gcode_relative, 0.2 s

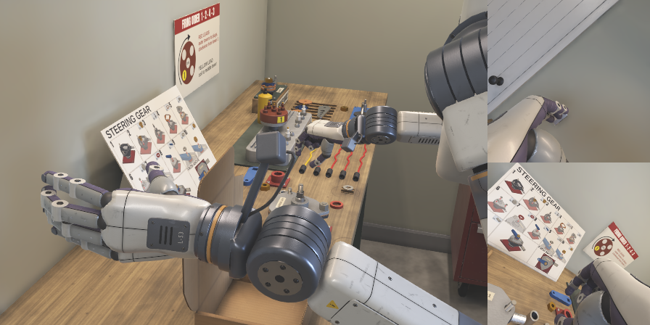R 518 -346 171, 45 -13 -88, 89 -3 46, 17, tips 15 25 124, 15 70 125, 6 43 74, -10 40 66, -22 39 60. L 399 467 458, 91 -40 3, -40 -91 -9, 96, tips 15 12 123, 21 -106 124, 4 -106 125, -13 -107 122, -28 -104 102. Base. Camera -19 886 725, 46 -79 -39, -86 -51 2

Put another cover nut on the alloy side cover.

T1 G91 G1 X25.4 Y-22.4 Z-18.5 A-2.3 B3.0 C6.9 S16.6
